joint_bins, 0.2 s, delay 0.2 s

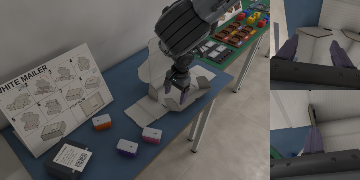R joints -8 27 -71 107 40 -81 79, 172 -86 888, 10 -9 -99, 71 71 1, 0. L joints 61 32 -124 108 -47 -38 24, 237 158 898, 0 0 -100, 70 -72 0, 76. Torso joints 658. Base. Camera 372 843 1563, 4 -73 -68, -100 -6 0

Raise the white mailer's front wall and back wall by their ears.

128 128 128 128 128 128 128 0 130 125 132 126 122 131 132 206 128 128 128 128
